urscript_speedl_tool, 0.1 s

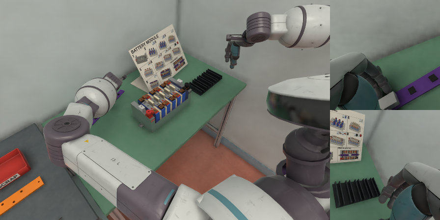R 316 550 798, 0 100 -1, 2 1 100, 31, tips 21 32 154, 34 84 155, 9 84 155. L -366 826 787, 0 100 0, 89 0 -45, 33, tips 22 -31 153, 34 -84 154, 9 -86 154. Base. Camera 850, -1 75 66, 100 2 0

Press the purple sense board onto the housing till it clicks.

speedl(in_tool([0.000, 0.000, 0.000, 0.00, 0.00, 0.00]), a=5) # right
rq_move(187) # right
set_thumb([0.000, 0.000, 0.000]) # right
set_index([0.000, 0.000, 0.000]) # right
set_middle([0.000, 0.000, 0.000]) # right
speedl(in_tool([0.000, 0.000, 0.000, 0.00, 0.00, 0.00]), a=5) # left
rq_move(179) # left
set_thumb([0.000, 0.000, 0.000]) # left
set_index([0.000, 0.000, 0.000]) # left
set_middle([0.000, 0.000, 0.000]) # left
set_base([0.000, 0.000, 0.00])
